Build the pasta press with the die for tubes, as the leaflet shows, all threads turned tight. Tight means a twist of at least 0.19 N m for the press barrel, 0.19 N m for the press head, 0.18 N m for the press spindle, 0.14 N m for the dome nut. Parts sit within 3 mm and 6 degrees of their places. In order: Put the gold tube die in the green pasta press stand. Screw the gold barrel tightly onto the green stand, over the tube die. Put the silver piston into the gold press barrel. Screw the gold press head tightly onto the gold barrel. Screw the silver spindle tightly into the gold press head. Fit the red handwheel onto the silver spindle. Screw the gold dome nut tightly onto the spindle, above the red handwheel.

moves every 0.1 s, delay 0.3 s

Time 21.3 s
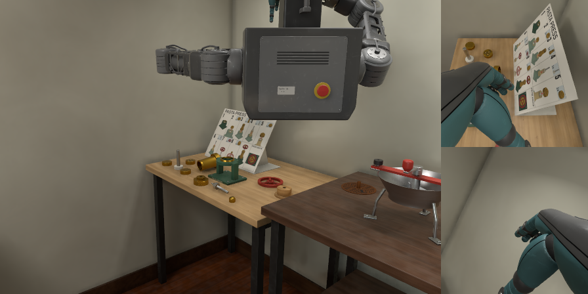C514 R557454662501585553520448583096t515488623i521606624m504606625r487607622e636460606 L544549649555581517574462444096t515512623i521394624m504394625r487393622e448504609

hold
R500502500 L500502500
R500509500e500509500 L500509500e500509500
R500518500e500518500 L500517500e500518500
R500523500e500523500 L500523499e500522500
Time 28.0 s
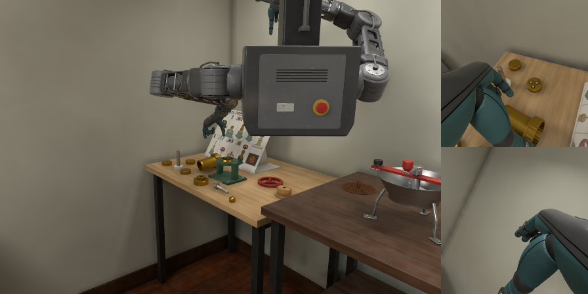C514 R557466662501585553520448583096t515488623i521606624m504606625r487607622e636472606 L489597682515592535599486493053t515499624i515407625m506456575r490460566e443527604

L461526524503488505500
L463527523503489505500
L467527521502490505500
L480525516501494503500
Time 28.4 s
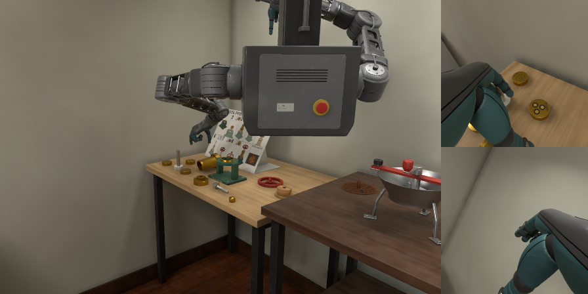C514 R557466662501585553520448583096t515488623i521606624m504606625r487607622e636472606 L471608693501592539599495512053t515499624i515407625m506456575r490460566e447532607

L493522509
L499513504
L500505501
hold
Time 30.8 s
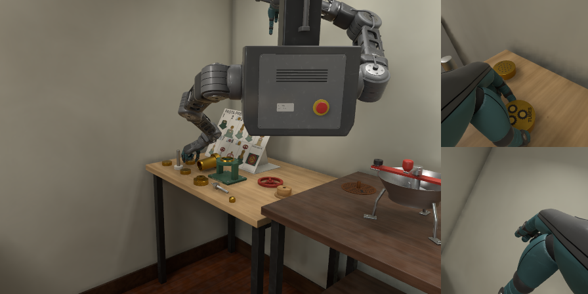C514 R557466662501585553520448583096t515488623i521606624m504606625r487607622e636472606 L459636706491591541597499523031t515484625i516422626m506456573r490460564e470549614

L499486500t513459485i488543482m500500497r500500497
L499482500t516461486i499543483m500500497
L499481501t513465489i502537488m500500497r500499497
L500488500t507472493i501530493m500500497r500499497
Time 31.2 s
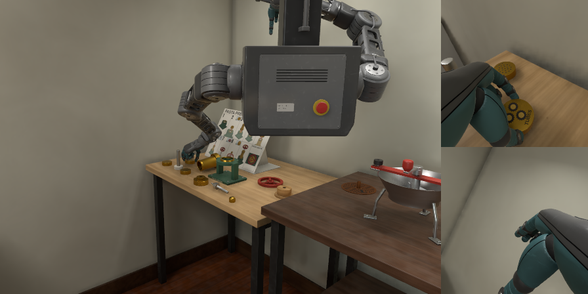C514 R557466662501585553520448583096t515488623i521606624m504606625r487607622e636472606 L459634706491591540597499523028t508481624i518421626m506456569r490460561e469549614

Lt502478495i501524495m500500497
L500499500t498483497i503517497m500500497r500499498
Lt497488498i502513498m500499498
Lt497489498i502512498r500499499
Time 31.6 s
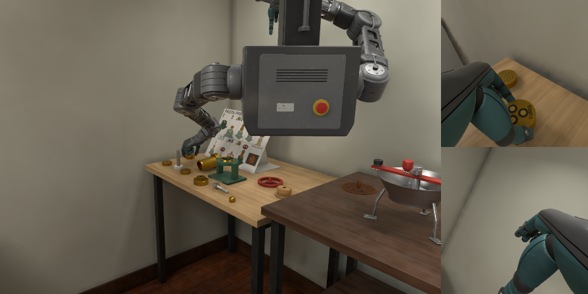C514 R557466662501585553520448583096t515488623i521606624m504606625r487607622e636472606 L459628706491591541597499523030t521483625i513422625m506456565r490459558e465545614

Lt499483497i503518497r500499500
L500499501t501472494i504528494
Lt503459487i506540487m500500501
L499499501t504456485i507542485
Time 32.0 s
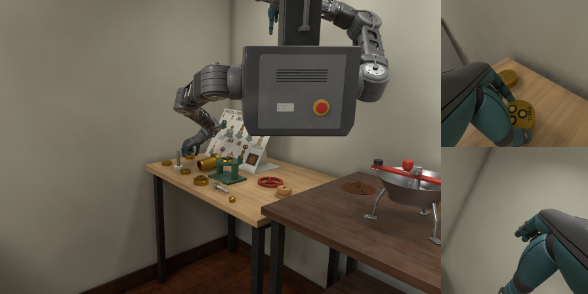C514 R557466662501585553520448583096t515488623i521606624m504606625r487607622e636472606 L459628706491591541597499523031t517485625i514421625m506455563r490458556e465545614

Lt503457485i503543484m501500500
Lt508456484i497543482m500500499
Lt508458485i504542485
L502493497t507466490i503535490r500499499
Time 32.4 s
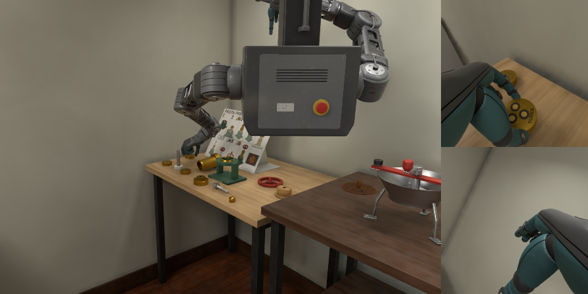C514 R557466662501585553520448583096t515488623i521606624m504606625r487607622e636472606 L459628706491591541597499523030t513483624i520422626m506455564r490457556e465545614

L506483492500501500500t504471493i502529493
L512475484500502500500t503476494i501525494
L519473474500504500500t501480496i503521496
L525474467499505499500t500484497i503517497
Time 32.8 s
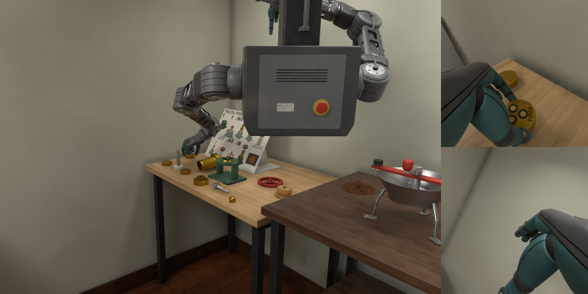C514 R557466662501585553520448583096t515488623i521606624m504606625r487607622e636472606 L460626705491591541597499522030t517484625i515422625m506455563r490457556e464544614

L527475464499505499500
L528475464499505499500t500477495i502523495
L529476464499505499500t502467492i504531492
L529479463499505499500t502461488i505538488
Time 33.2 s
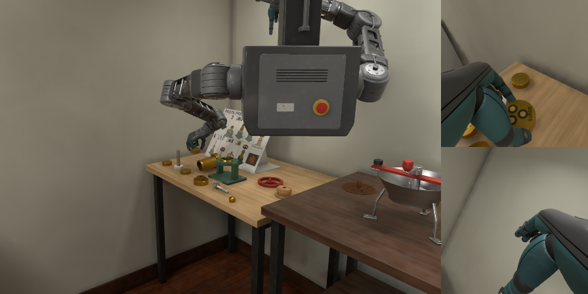C514 R557466662501585553520448583096t515488623i521606624m504606625r487607622e636472606 L468615693494591541599499516031t517485625i515422625m506455563r490456555e452537610

L530483461499505499500t503460487
L531486460499506499500t502462488
L532490459499506499500t502464489i506536489e495494497
L533494458499505499500t501467491i506533491
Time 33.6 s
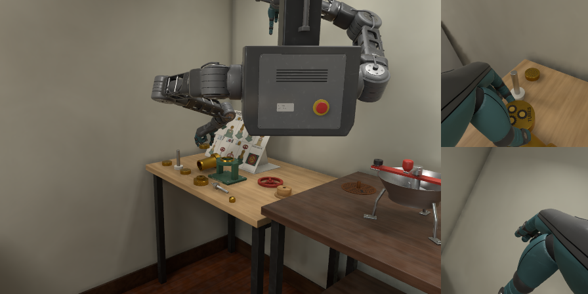C514 R557466662501585553520448583096t515488623i521606624m504606625r487607622e636472606 L481606677498591540600498509030t517484624i513422625m506455563r490456555e444532605

L533497458499505499500t500472493i505529493
L532499460500505499500t500476495i504525495
L529500462500505499500t501478496i503522496e509494509
L523505470499504499500t501479496i502521496e513487513
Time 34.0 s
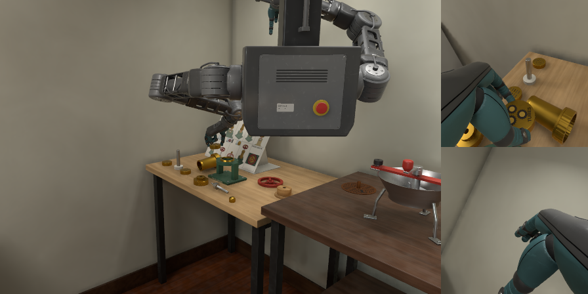C514 R557466662501585553520448583096t515488623i521606624m504606625r487607622e636473606 L495602659503592540600497501030t516484624i514422625m506455563r490456555e442530603

L514512483t502480496e512493511
L506515492t502475495i502525495e508502506
L502512497t503468492i504532492e503504502
L500507500t504465490i505535490
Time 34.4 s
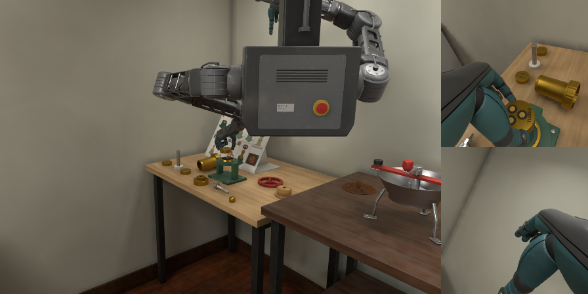C514 R557466662501585553520448583096t515488623i521606624m504606625r487607622e636473606 L506603645507592540600495494031t514484624i515422625m506455563r490456555e446529607

L500502501500501500500
Li505533490
L500499500t504467491
Lt503468492i503532491
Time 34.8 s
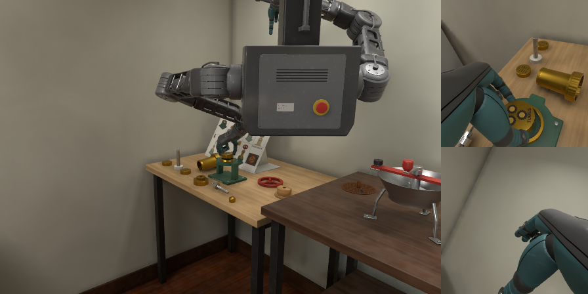C514 R557466662501585553520448583096t515488623i521606624m504606625r487607622e636472606 L507608644507592539600495494030t514484624i515422625m506455563r490456555e449530608

L500499502501500501500t503470493i501531492
L501499505503500504500t504470493i501530492
L501499506503500504500t504472493i503528493
L501499503502500502500t504475495i504525495
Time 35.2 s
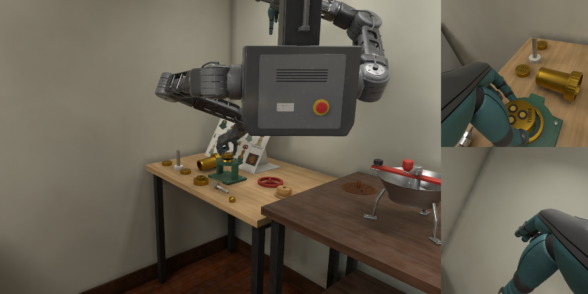C514 R557466662501585553520448583096t515488623i521606624m504606625r487607622e636472606 L507608644507592539600495493030t514484624i516422626m506455563r490456555e449530608

Lt503477496i504522496
Lt502478496
Lt502476495i503523495
L500500500t502473494i502527494
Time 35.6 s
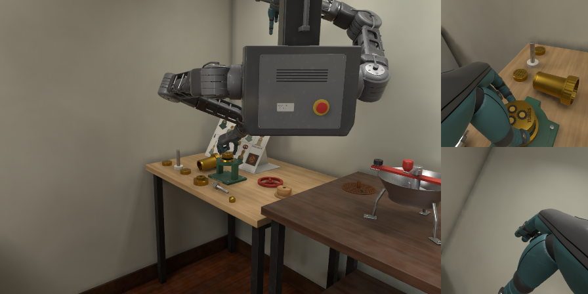C514 R557466662501585553520448583096t515488623i521606624m504606625r487607622e636472606 L507608646503590543600500493031t515484625i515422625m506455563r490456555e451530610

L500504500500500501500t503469492i503531492
L500505500t503465490i503534490
L500504500t503466490
L500503500t503467491i504532491
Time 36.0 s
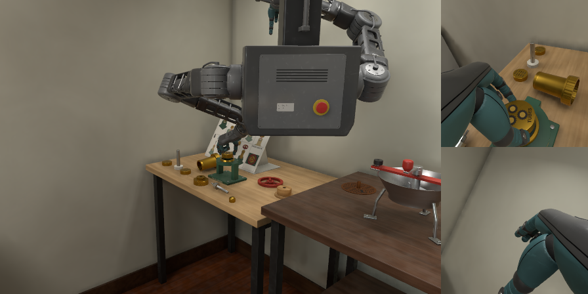C514 R557466662501585553520448583096t515488623i521606624m504606625r487607622e636472606 L507608646503590543600500493031t515484625i515422626m506455563r490456555e451531610

L500503500t503469492i505531492
L500503500t502471493i505529493
L500503500t502474494i505526494
Lt502477495i504524495
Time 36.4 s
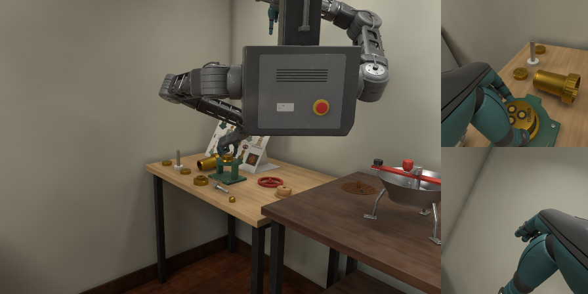C514 R557466662501585553520448583096t515488623i521606624m504606625r487607622e636472606 L507611646502590543600501493030t515484624i513422625m506455563r490456555e452532610

Lt502478495i503523495
Lt502477495
Lt502474494i502526494
Lt503469492i503531491
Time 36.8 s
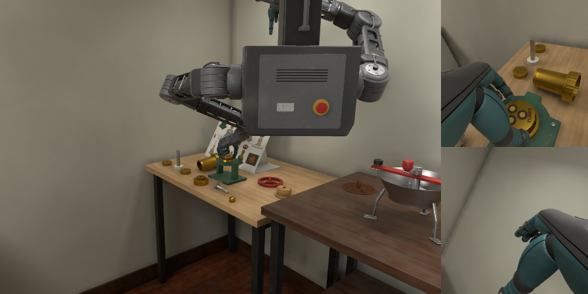C514 R557466662501585553520448583096t515488623i521606624m504606625r487607622e636472606 L507612646502590542600501493031t515484624i515422626m506455563r490456555e452532611

L500500500t501484498i501516498
Lt501500500i501500500
Lt500502500i501498500
Lt500504500i501496500
Lt500510500i500490500m500501503r500501502
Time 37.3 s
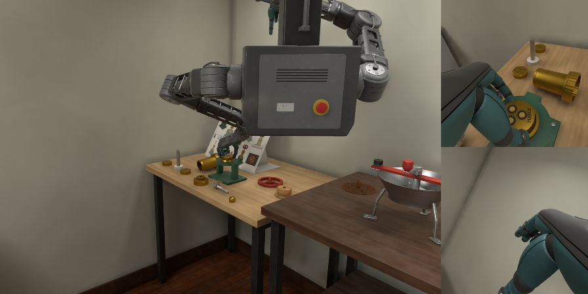C514 R557466662501585553520448583096t515488623i521606624m504606625r487607622e636472606 L507612646502590543600501493031t515484624i514422625m506455563r490456555e452532611

Li500490500m500501507r500503506
Lt501506500i500495500m500501509r500503507
Lt501501500i500501500r500502507
L499496499m500500505r500501505
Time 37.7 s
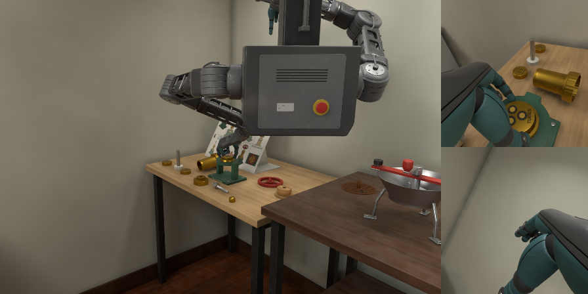C514 R557466662501585553520448583096t515488623i521606624m504606625r487607622e636472606 L507612646502590543600501493038t514489625i515417626m506455563r490456556e452532611

L499488497t500499500
L499482496r500500502e497487500
L500481496m500500501e498480502
L500485497e500483502
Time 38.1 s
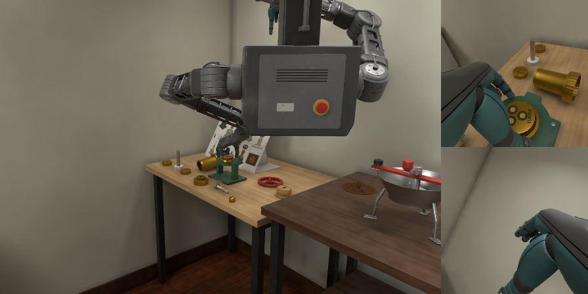C514 R557466662501585553520448583096t515488623i521606624m504606625r487607622e636472606 L507611645502590543600501493045t515495625i515412626m506456572r490460564e452532610

L500492498e501492501
hold
hold
hold
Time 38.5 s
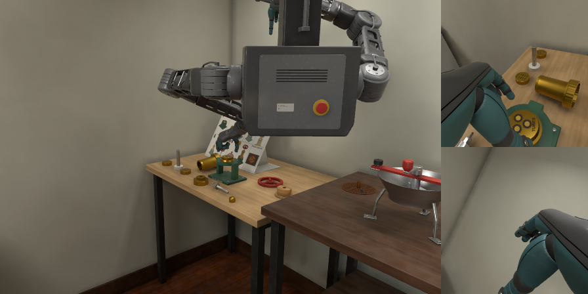C514 R557466662501585553520448583096t515488623i521606624m504606625r487607622e636473606 L507604644503590543600500493045t515494625i515413626m506457574r490460566e451526611

Li500499500m500500501
Lt500504500i501494500m500499511r500501505
Lt500510500i503488500m499491532r499499524
Lt500515499i505484499m498462547r498473550
Lt500514499i505489499m498440539r497446551
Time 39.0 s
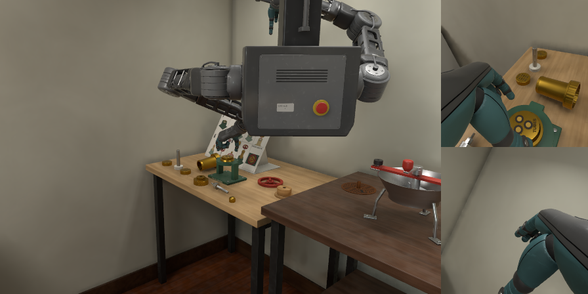C514 R557466662501585553520448583096t515488623i521606624m504606625r487607622e636473606 L507603644502590543600501493045t515494625i515412626m506457575r490460566e451525611

Li503493498m499446519r498436530
Lt500504499i501498499m500474502r500461507
Lm500490499r500482498
Lr500492499
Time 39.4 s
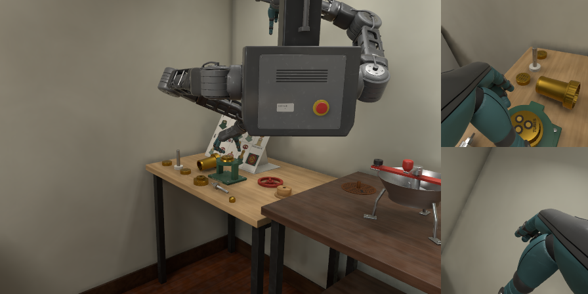C514 R557466662501585553520448583096t515488623i521606624m504606625r487607622e636473606 L507603644502590543600501493091t515510624i520396625m504413626r488426621e451525611

hold
hold
hold
hold
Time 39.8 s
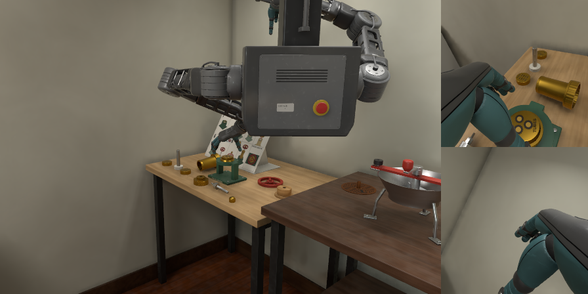C514 R557466662501585553520448583096t515488623i521606624m504606625r487607622e636473606 L507603644502590543600501493096t515512623i521399626m504394625r488395622e451525611

L493500511499507501500t500490502i500502500m500508500r500508500
L486500522498514501500m500511500r500512500
L481499527497517501500
L482500526497518501500t500496500r500504500
L482501526497518502500r500501500
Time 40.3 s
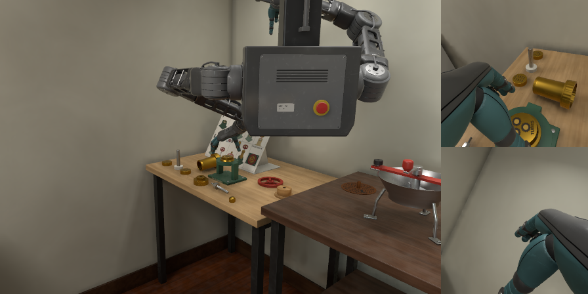C514 R557466662501585553520448583096t515488623i521606624m504606625r487607622e636473606 L505603647505591541599501486093t515508624i521402626m504398625r487397622e450524610

L482501527498518501500
L482502527499518501500t500492501i500497499m500503500
L482504526499518501500t499500500i501495498m500501500
L483505526499518500500t500501500i501496498
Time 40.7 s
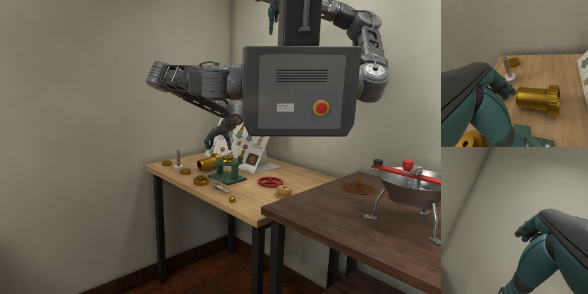C514 R557466662501585553520448583096t515488623i521606624m504606625r487607622e636473606 L498604658513593534592502460081t515501625i520405627m504405625r487404622e441519603

L483507525499518500500i501495498m500499500
L483508525499517500500m500499500e489507487
L483509526499517499500e490509488
Re500500500 L484512525500517499500e493510491
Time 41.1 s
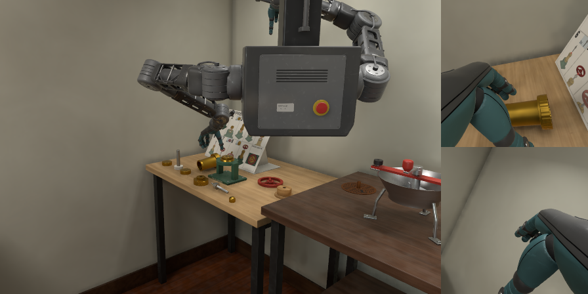C514 R557466662501585553520448583096t515488623i521606624m504606625r487607622e636473606 L490606669521594528578501437079t515500625i521405627m504406625r487404622e435518596

L486514523500516499500t500492501i500496499m500503500e498510497
L494518515500510499500t501474500i499506501m500508500
L501519507t502458495i499517502m500513499
L503512502t500508499i500494498m500497500
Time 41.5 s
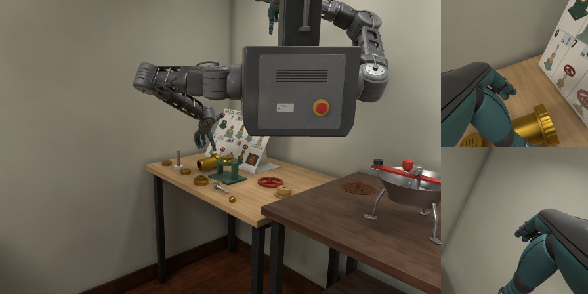C514 R557466662501585553520448583096t515488623i521606624m504606625r487607622e636473606 L484611680528594520559500419081t515501625i521405627m504406625r487404622e431521592

Lt499523499i501488497
L500500500i501483496
hold
hold
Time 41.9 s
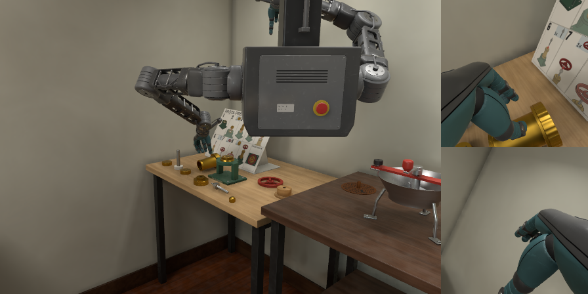C514 R557466662501585553520448583096t515488623i521606624m504606625r487607622e636473606 L483617683530594519554499416053t516480625i520413629m504412625r487404622e432524593

hold
L503511499t500494501i500494499m500502500r500502500
L506523498t501479501i500502501m500506500
L507526499t500496500i500503498m500504500r500504500
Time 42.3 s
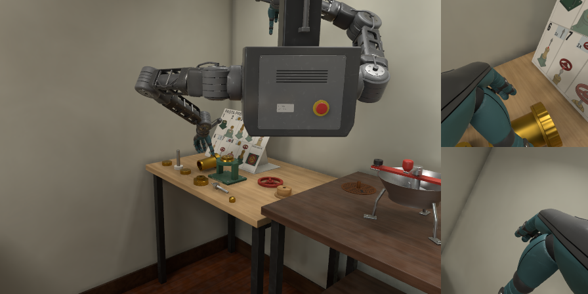C514 R557466662501585553520448583096t515488623i521606624m504606625r487607622e636473606 L483617683530594519554500416081t515501624i521405627m504406625r487404622e432524593

L507522500i500507499
L504519501t500493499i500503500m500504500
L503516501t500504499i500499499m500499500r500501500
L501509501i500501500m500499500
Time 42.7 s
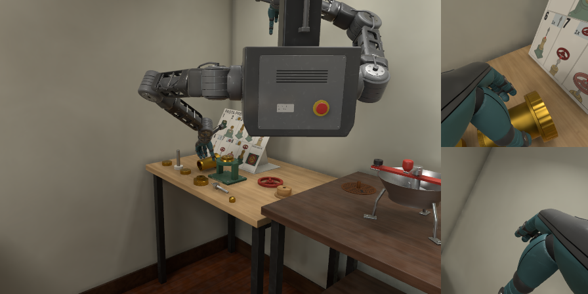C514 R557466662501585553520448583096t515488623i521606624m504606625r487607622e636473606 L486625683530594519554500416066t515490625i521407627m504410625r488407622e435528596

Lt500509500i500501499
Lt500504500
Lt500493500i500503500m500506500r500505500
Lt500488500i500511500m500512500r500512500
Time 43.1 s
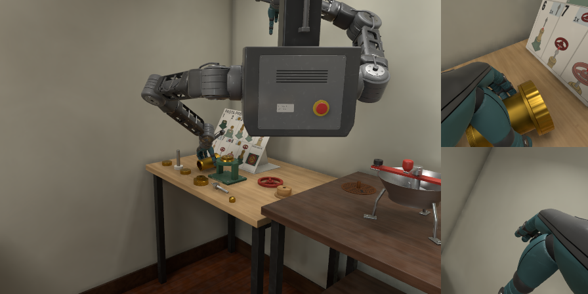C514 R557466662501585553520448583096t515488623i521606624m504606625r487607622e636473606 L487631683530594519554499416070t515494624i521409626m504410625r488409622e437532598

Lt500488500m500512500
Lt500489500i500510500m500512500r500512500
Lt501495500i500501500m500501500r500504500
Lt502477496i500510499m500504498
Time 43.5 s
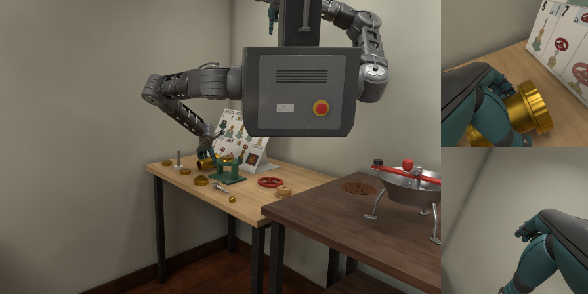C514 R557466662501585553520448583096t515488623i521606624m504606625r487607622e636473606 L487631683530594519554500416057t515489624i521415626m504417626r488416622e437532598

Lt504461489i500518497m500509497r500505499
Lt504457486i499522495m500512496r500507499
L500499500t504456485i499526494m500516496
L500492500i499527494m500517496
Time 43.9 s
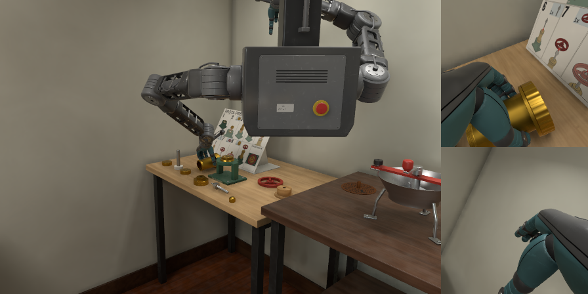C514 R557466662501585553520448583096t515488623i521606624m504606625r487607622e636473606 L487631683530594519554500416052t515486624i521419626m504419625r487419622e437532598

L500484500
L500479502t503457485r501507499
L499477502e496488497
L499484502e498490499
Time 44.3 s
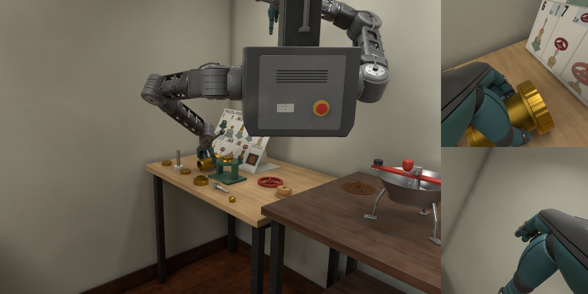C514 R557466662501585553520448583096t515488623i521606624m504606625r487607622e636473606 L487630682530594518554499416050t516484624i520419625m503420625r487420622e437532598

hold
hold
Lt502457485m501515497
hold
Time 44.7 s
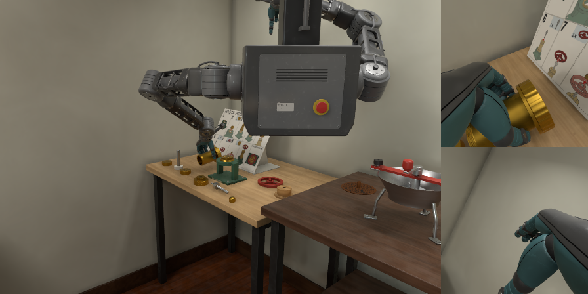C514 R557466662501585553520448583096t515488623i521606624m504606625r487607622e636472606 L487623683530594519554500416050t516485625i520419625m503420625r487420622e435527596

hold
L499490500
L499484500499497500500t501457485i501526495
L499487501494481497500
L500494501488463492500
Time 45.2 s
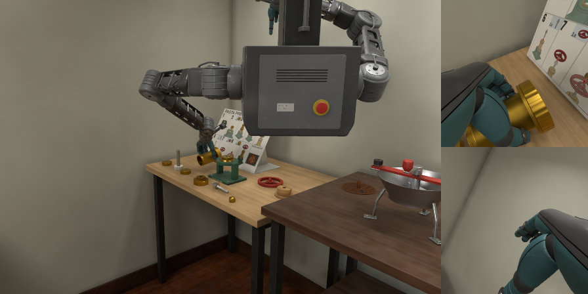C514 R557466662501585553520448583096t515488623i521606624m504606625r487607622e636472606 L487623683530594519554499416050t516485625i520419625m503420626r487420622e435527597

L501498501485454490500
L500499501484452490500e526503525
L500499500484452491500
L500497500484453491500
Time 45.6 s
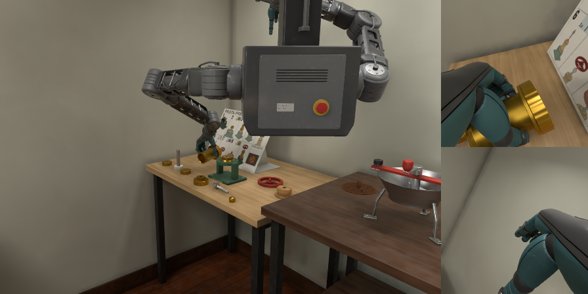C514 R557466662501585553520448583096t515488623i521606624m504606625r487607622e636472606 L487619683530593519580486442050t514485624i521419625m503420626r487420622e438526599

L500498500484453490500
L500498500484452490500
L500498500484452491500
L500498501485453491500
